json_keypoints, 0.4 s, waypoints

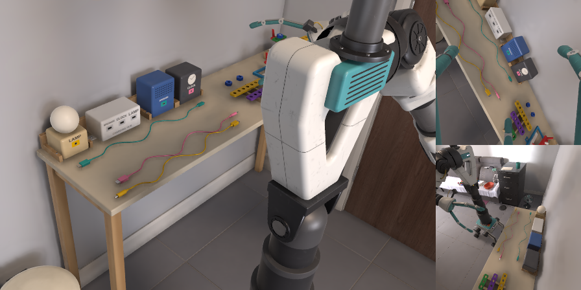R 416 -345 310, 75 32 -58, 57 -76 31, 175, tips 0 -96 200, 83 48 200, -83 48 200. Base. Camera -318 578 831, 56 -59 -58, -68 -73 8
{"arm": {"points": [326.5, -383.2, 380.1, 360.6, -270.3, 280.1, 471.4, -418.9, 340.1], "thumb": [0.0, -96.2, 199.6], "index": [83.2, 48.0, 199.6], "middle": [-83.2, 48.0, 199.6]}, "base": [0.0, 0.0, 0.000]}

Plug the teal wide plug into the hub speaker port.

{"arm": {"points": [326.5, -382.2, 284.1, 360.5, -269.2, 184.2, 471.5, -417.8, 244.0]}, "base": [0.0, -0.1, 0.000]}
